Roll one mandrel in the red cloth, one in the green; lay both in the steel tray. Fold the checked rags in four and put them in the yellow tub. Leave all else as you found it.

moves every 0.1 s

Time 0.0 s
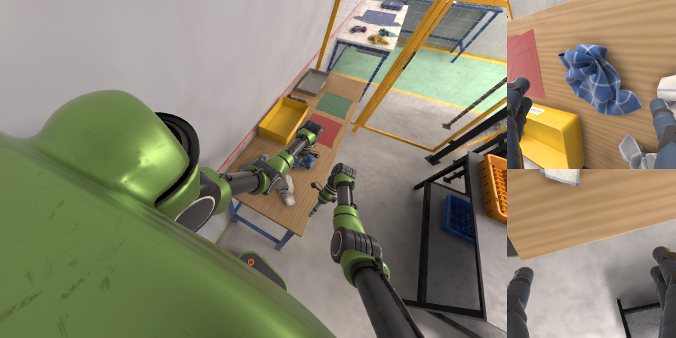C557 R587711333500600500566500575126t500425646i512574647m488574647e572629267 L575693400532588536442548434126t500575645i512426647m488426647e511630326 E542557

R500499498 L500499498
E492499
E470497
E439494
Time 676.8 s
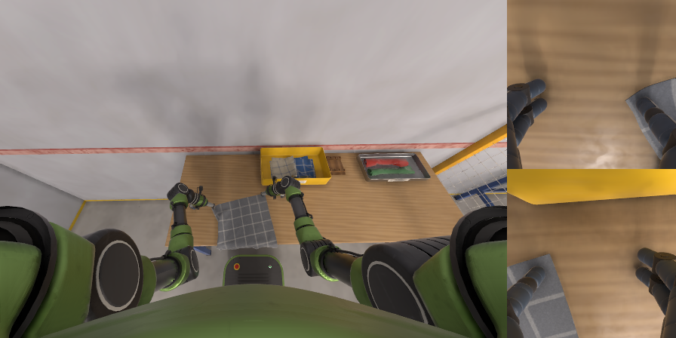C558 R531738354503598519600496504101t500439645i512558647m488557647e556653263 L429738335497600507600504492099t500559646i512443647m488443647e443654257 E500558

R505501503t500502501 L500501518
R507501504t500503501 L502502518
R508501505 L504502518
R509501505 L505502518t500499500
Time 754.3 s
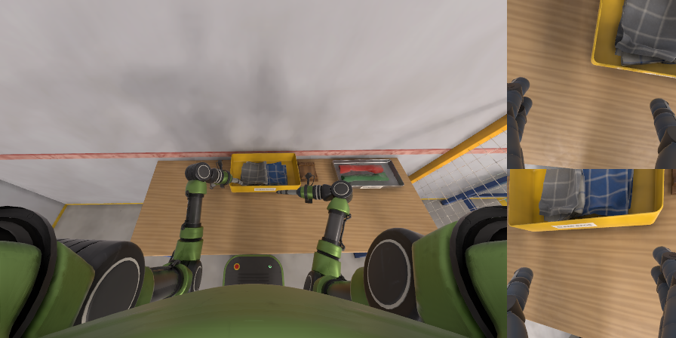C558 R550689337465586538594532513126t500425645i512574646m488574647e554655240 L468689348500597525600498509126t500575645i512426647m488426647e447655250 E500558

B451500500
B461500500
B474500500
B488500500
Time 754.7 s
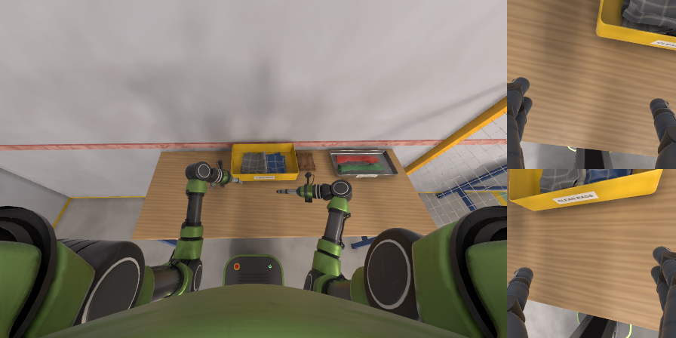C558 R550689338465586538594532513126t500425645i512574646m488574647e554655241 L468689349500597525600498509126t500575645i512426647m488426647e447655251 E500558

hold
hold
hold
hold
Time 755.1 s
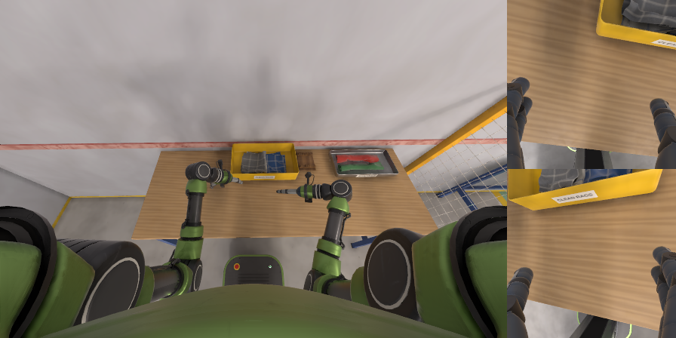C558 R550690337465586537594532513126t500425645i512574646m488574647e554654237 L468690348500597524600498509126t500575645i512426647m488426647e447655248 E500558

hold
hold
hold
hold
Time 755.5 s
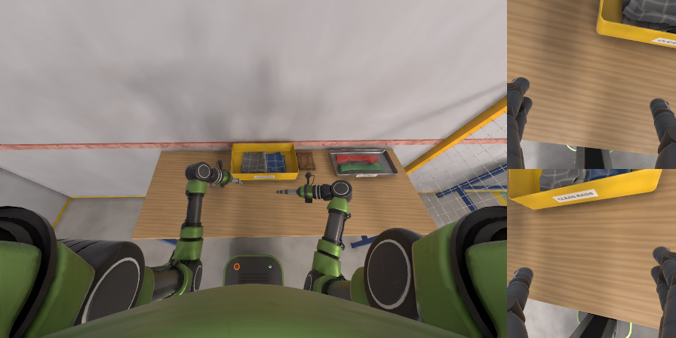C558 R550690337465586538594532513126t500425645i512574646m488574647e554655239 L468690348500597524600498509126t500575645i512426647m488426647e447655249 E500558

hold
hold
hold
hold
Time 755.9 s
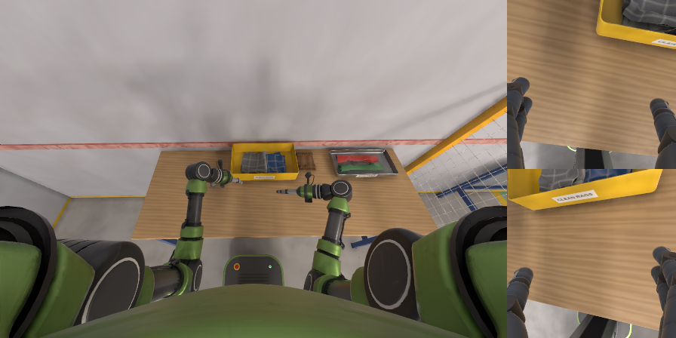C558 R550690337465586537594532513126t500425645i512574646m488574647e554655238 L468690348500597524600498509126t500575645i512426647m488426647e447655248 E500558

hold
hold
hold
hold
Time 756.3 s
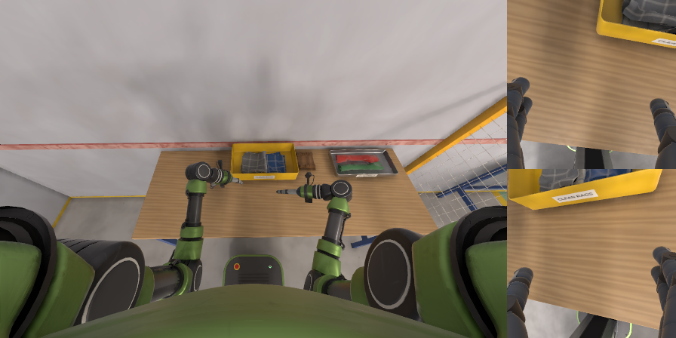C558 R550690337465586537594532513126t500425645i512574646m488574647e554655239 L468690348500597524600498509126t500575645i512426647m488426647e447655249 E500558

hold
hold
hold
hold
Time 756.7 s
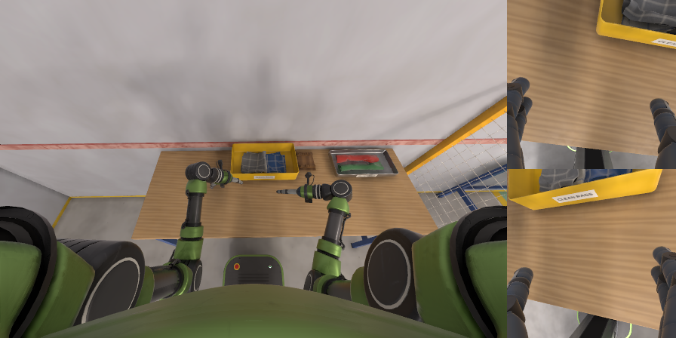C558 R550690337465586537594532513126t500425645i512574646m488574647e554655238 L468690348500597524600498509126t500575645i512426647m488426647e447655249 E500558

hold
hold
hold
hold
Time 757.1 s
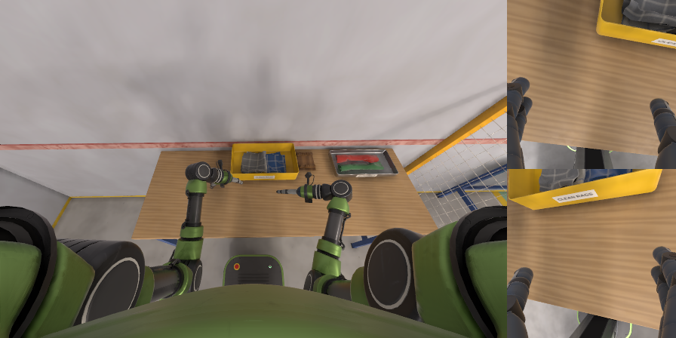C558 R550690337465586537594532513126t500425645i512574646m488574647e554655238 L468690348500597524600498509126t500575645i512426647m488426647e447655249 E500558

done
